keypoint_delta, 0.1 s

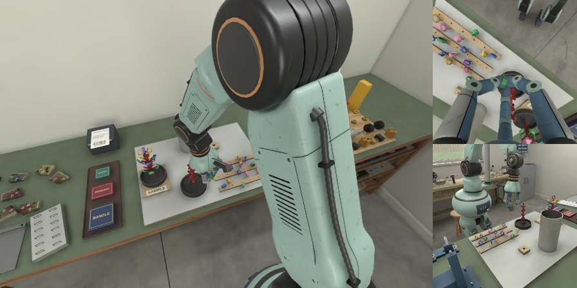R -24 600 412, 15 99 6, -90 16 -42, 1, tips 0 -9 145, 6 5 145, -7 6 145. Base. Camera 736, 0 73 69, 100 0 0

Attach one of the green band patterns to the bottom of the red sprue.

R452504479536488509545492513t500506497i493494495m507494495 B500500500
